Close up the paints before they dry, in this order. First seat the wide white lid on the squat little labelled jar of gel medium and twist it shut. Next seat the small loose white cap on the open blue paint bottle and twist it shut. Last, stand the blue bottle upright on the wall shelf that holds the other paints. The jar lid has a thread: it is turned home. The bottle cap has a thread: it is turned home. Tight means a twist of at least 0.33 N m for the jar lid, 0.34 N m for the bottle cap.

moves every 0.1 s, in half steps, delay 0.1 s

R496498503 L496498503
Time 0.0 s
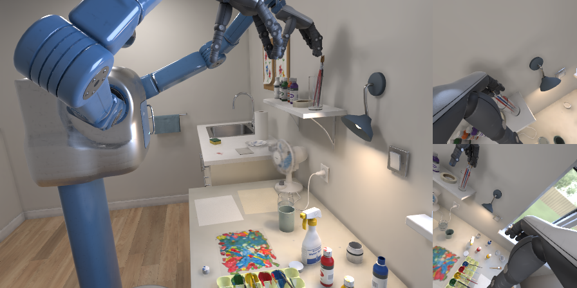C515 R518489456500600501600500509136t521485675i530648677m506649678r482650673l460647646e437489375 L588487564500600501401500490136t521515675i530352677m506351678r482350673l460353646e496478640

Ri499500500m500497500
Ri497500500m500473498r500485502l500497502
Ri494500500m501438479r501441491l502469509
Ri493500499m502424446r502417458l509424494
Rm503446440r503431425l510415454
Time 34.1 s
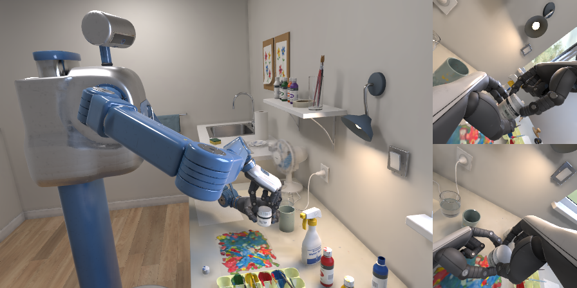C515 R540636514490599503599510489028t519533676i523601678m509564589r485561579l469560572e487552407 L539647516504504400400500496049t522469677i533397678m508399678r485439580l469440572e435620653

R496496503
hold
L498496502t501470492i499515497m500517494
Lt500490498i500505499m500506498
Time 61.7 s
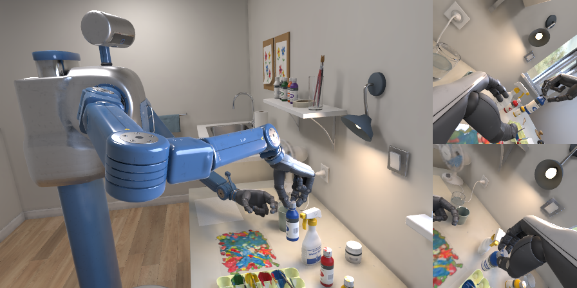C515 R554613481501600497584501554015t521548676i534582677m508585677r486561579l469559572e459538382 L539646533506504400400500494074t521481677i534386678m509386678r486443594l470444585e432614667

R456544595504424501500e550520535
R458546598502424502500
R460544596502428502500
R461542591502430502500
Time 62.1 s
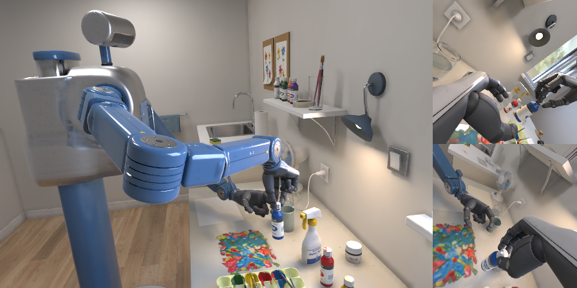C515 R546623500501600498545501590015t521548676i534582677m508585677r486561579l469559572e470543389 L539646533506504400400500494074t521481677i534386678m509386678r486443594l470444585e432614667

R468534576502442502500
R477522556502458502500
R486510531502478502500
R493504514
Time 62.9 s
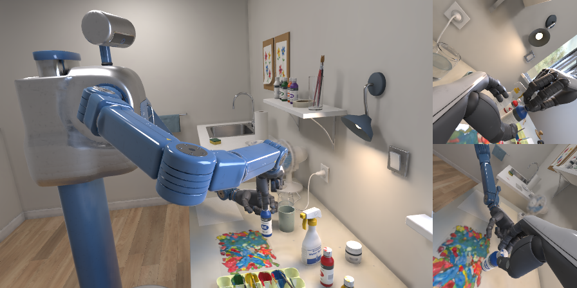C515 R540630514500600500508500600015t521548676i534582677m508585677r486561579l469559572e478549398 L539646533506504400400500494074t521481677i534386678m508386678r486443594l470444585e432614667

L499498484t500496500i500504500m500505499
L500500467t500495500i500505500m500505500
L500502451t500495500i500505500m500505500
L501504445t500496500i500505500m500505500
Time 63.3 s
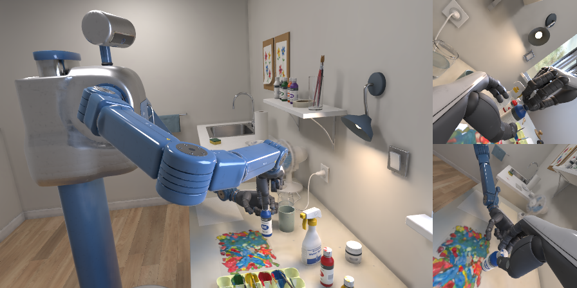C515 R540630514500600500508500600015t521548676i534582677m508585677r486561579l469559572e478549398 L539646529505504400400500494065t521477677i534390678m508390678r486443594l470444585e433616662

L502502447t500496500i500505500m500505500
R496496503 L502500459500498500500t500496500i500505500m501505500
L500500469t500496500i500505500m501505500
L497498476t500496500i500505500m500505500
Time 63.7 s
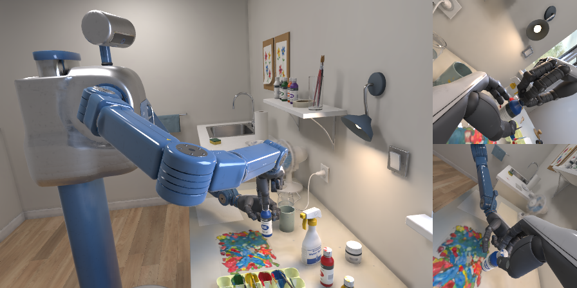C515 R540630514500600500508500600015t521548676i534582677m508585677r486561579l469559572e478549398 L540647519506503400400500494055t522472677i534396678m509397678r486443594l470444585e434620654

L497498486t500496500i500505500m500505500
Lt500496500i500505500m500505500
Rt504535486 Lt500495500i500505500m500499500
Lt500495500i500501500m500498500
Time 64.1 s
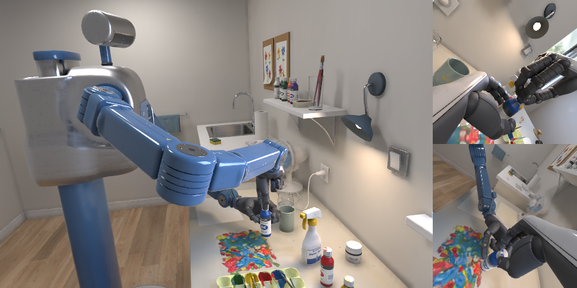C515 R540630514500600500508500600015t521548676i534582677m508585677r486561579l469559572e478549398 L540648516506503400400500494044t522468677i534402678m509403678r486443594l470444585e433621652

Lt500495500
Lt500495500
Lt500495500
Lt500494498i499505499m500503499
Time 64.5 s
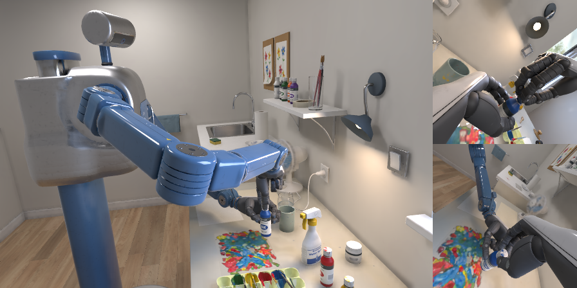C515 R540630514500600500508500600015t522548676i534582677m508585677r486561579l469559572e478549398 L540647516506504400400500494040t522462677i534401678m509400678r486443594l470444585e433621652

Lt501480494i499513497m499511497r500500497l500500497
Lt503466488i498520494m499517494r500500496l501500496
Lt504462486i497522493m499518493r500500496
R498496500500498500500 Li497522494r500500496l501499496
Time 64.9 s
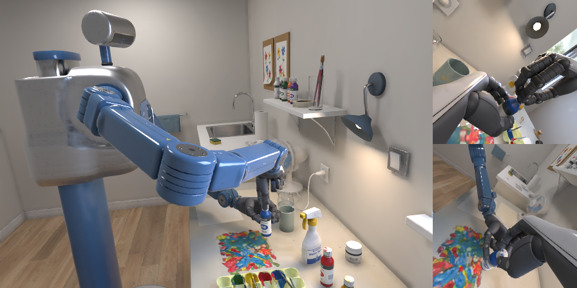C515 R540630514500600500508500600015t522548676i534582677m508585677r486561579l469559572e478549398 L540647516506504400400500494035t521459676i534403678m509403677r486443590l470444582e433621652

Lr500500496
Lr500499496l501499497
R498496502500504498500 Lr500499496l500499497
R498496502500522500500
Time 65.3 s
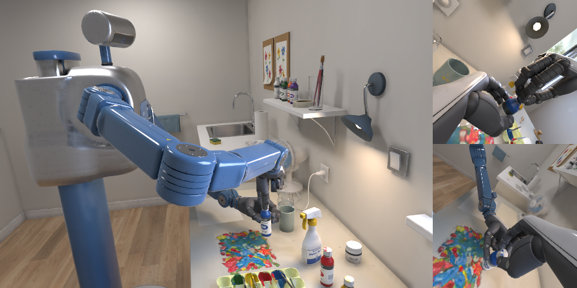C515 R540630514500600500508500600015t522548676i534582677m508585677r486561579l469559572e478549398 L540647516506504400400500494034t521459676i534403678m509403677r486443586l470443578e433621652

R496496503500542500500 Lr500499496l500499497
R496496501500554500500
R494496501498556498500 Lr499499497l500499497
R494498501498556498500
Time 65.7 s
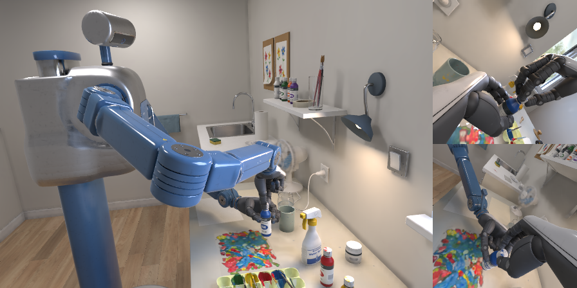C515 R540630514499600500537500593015t522548676i534582677m508585677r486561579l469559572e474548394 L540647516506503400400500494034t521458676i534403678m509403677r486442582l470442574e433621652

R496498503500558498500 Lr499498498
R496498503500558498500
R496496503500558498500
R495496503498564500500
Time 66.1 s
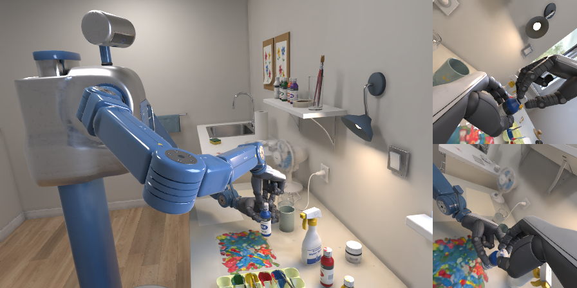C515 R540630514499600501570500571015t522548676i534582677m508585677r486561579l469559572e472553394 L540647516506504400400500494034t521458676i534403678m509403677r486440580l469441572e433621652

R496496503498570500500t502535486
R497498505498576498500
R497498505496586499500e538556560
R495498505496596501500
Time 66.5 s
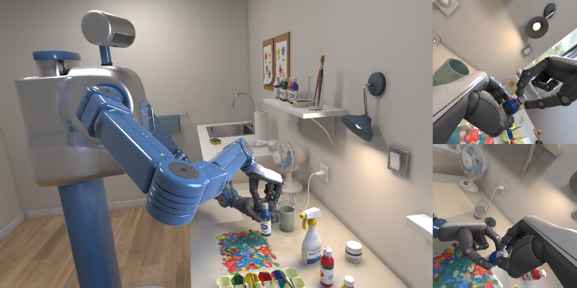C515 R540630514500600502596500528015t522548676i534582677m508585677r486561579l469559572e475563400 L540647516506504400400500494034t521459676i534404678m509403677r485440580l469441572e433621652

R497496507496598501500
R495498507495594503500e557564603
R495496505495588503500
R495496505495582503500e546546599
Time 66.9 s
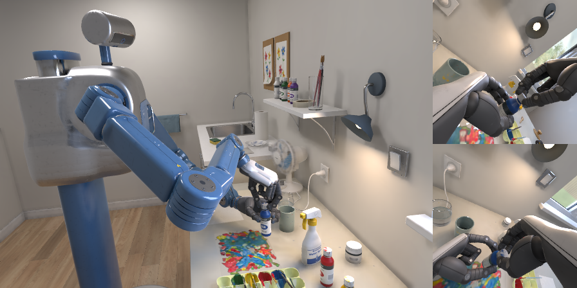C515 R540630514500600503592501461015t522548676i534582677m508585677r486561579l469559572e483575418 L540647516506504400400500494034t521459676i534404678m509403677r485440580l469441572e433621652

R495498505495566503500e558496576
R495496505495548503500e573436549
R496494503496538503500e575406536
R496494501497532505500e559418529
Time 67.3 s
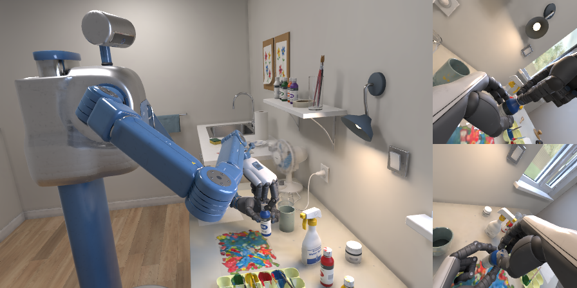C515 R540631515501600502567500426015t522548676i534582677m508585677r486561579l469559572e495568428 L540648517506504400400500494034t520459676i534404678m509403677r485440580l469441572e433621652

R496494501499518504500
R496494501499506504500
hold
hold
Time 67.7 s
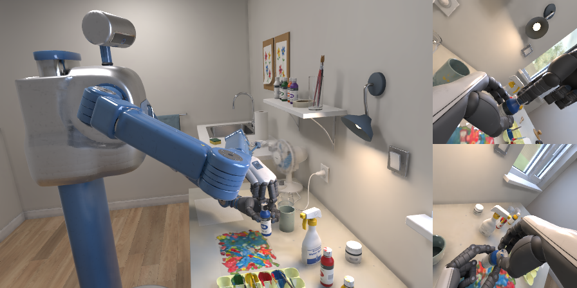C515 R540630515501600501558500419015t522548676i534582677m508585677r486561579l469559572e499563430 L540647516506503400400500494034t521459676i534404678m509403677r485440580l469441572e433621652

R498498500500500500500
hold
hold
Lt506463486m499517494r500499499
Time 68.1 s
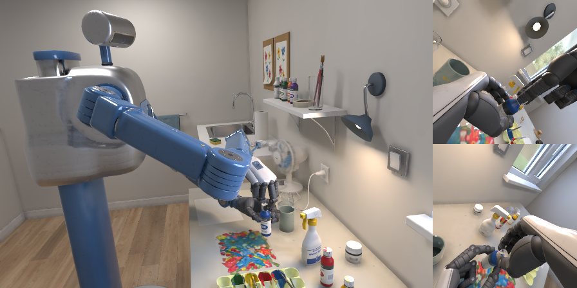C515 R540631514501600501558500418015t522548676i534582677m508585677r486561579l469559572e499563430 L540647516506504400400500494034t521459676i534404678m509403677r485440580l469441572e433621652

hold
R498496500500500500500
hold
hold
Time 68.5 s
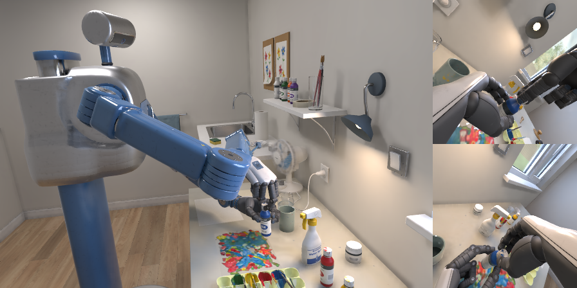C515 R541631514501600501558500418015t522548676i534582677m508585677r486561579l469559572e499563430 L540647516506504400400500494034t521459676i534404678m508403677r486439579l469441572e433621652

hold
R496498501t500522493i498489496m500488495
Rt500504499i500498499m500498499
Rt500499500i500501500m500501500
